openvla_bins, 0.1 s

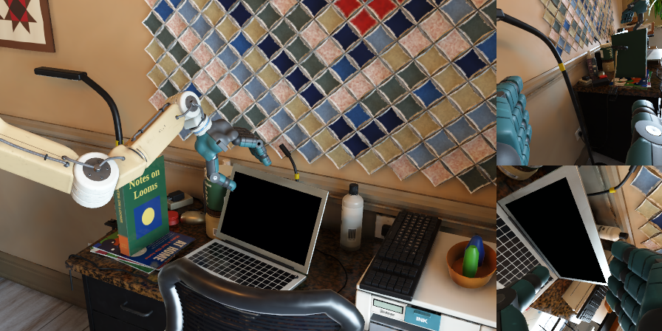R -12 8 1602, 60 61 52, 70 -71 2, 92, tips 0 -60 180, 43 57 183, 14 57 183, -14 57 183, -43 57 183. L -924 -52 2061, 100 4 6, 3 56 -83, 156, tips 0 97 180, 43 -93 183, 14 -93 183, -14 -93 183, -43 -93 183. Camera 1716, -1 -93 -38

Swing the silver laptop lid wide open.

115 129 123 125 125 135 151 128 128 128 128 128 128 128 128 128 128 128 128 128 128 128 128 128 128 128 128 128 255 128 128 128 128 128 128 128 128 128 128 128 128 128 128 128
